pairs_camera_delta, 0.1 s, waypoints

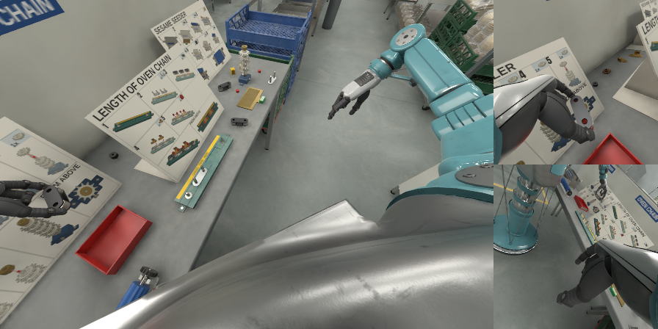R 335 -179 581, 0 53 85, -96 23 -15, 48, tips 15 3 125, 15 90 125, 6 44 74. L -462 81 390, 29 20 94, 75 56 -35, 50, tips 15 -2 124, 15 -90 126, 6 -45 63. Base. Camera 540, 0 -53 -85

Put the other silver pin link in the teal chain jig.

R: position x=+0 y=+0 z=+0 grip=+1 thumb thumb_x=+0 thumb_y=-1 thumb_z=+0 middle middle_x=+0 middle_y=+0 middle_z=+1 | L: position x=+0 y=+0 z=-1 grip=-14 thumb thumb_x=+0 thumb_y=-16 thumb_z=+0 index index_x=+1 index_y=+14 index_z=+0 middle middle_x=+0 middle_y=+0 middle_z=+0 | base forward=+0 left=-2 turn_left=+0.2
